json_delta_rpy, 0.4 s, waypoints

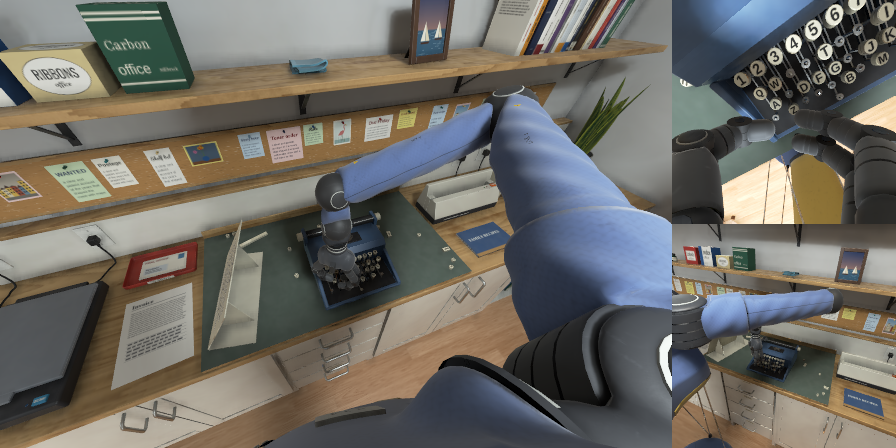R 528 -176 106, 0 0 -100, -58 -81 0, 19, tips 0 -21 159, 15 20 161, -15 20 160. Base. Head -20 45. Camera 133 -33 801, 66 -24 -71, -34 -94 0

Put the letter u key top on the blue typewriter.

{"arm": {"position": {"x": -14.6, "y": 38.1, "z": -3.0}, "rotation": {"roll": -0.4, "pitch": 0.2, "yaw": -39.5}, "grip": 0.13, "thumb": {"thumb_x": 0.0, "thumb_y": 0.1, "thumb_z": 0.0}, "index": {"index_x": 0.0, "index_y": 0.1, "index_z": 0.3}, "middle": {"middle_x": 0.0, "middle_y": -0.3, "middle_z": -0.1}}, "base": {"forward": 0.1, "left": 0.0, "turn_left": 0.0}, "head": {"pan": 0.1, "tilt": 0.0}}
